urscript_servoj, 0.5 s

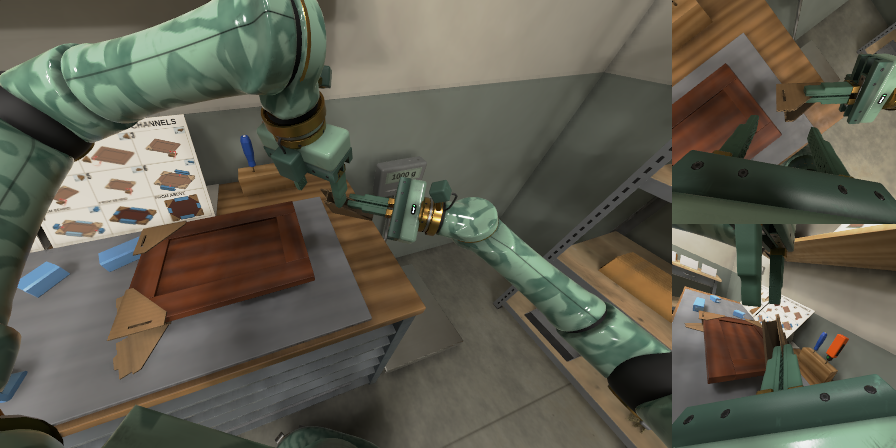R joints 55 29 -53 101 -71 40 -107, 494 51 217, 8 100 0, 80 -7 59, 2. L joints 111 35 -77 118 131 -119 -76, 447 105 270, 31 -7 -95, -34 -94 -5, 69. Torso joints 304. Base. Head 12 45. Camera 158 17 492, 69 15 -71, 21 -98 0
servoj([0.9669, 0.4989, -0.9270, 1.7553, -1.2383, 0.6995, -1.8679]) # right
rq_move(250) # right
servoj([1.9353, 0.6088, -1.3501, 2.0648, 2.2855, -2.0804, -1.3320]) # left
rq_move(95) # left
set_torso([0.304])
set_base([0.000, 0.000, 0.0000])
set_head([0.2087, 0.7866])

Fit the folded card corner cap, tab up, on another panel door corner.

servoj([0.9164, 0.4582, -0.8473, 1.7502, -1.3464, 0.7735, -2.7102]) # right
rq_move(255) # right
servoj([1.7992, 0.4845, -1.1998, 1.6983, 2.5724, -2.4184, -2.3110]) # left
rq_move(14) # left
set_base([0.000, 0.000, 0.0001])
set_head([0.2073, 0.7868])
